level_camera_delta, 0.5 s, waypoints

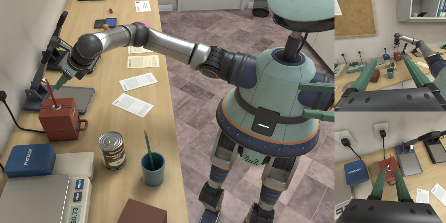R -353 579 735, -61 76 24, 36 0 93, 26. L 315 417 472, -97 7 23, 22 -5 97, 80. Camera 847, 0 69 72, 100 0 0

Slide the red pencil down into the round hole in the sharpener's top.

R503491499500500499500
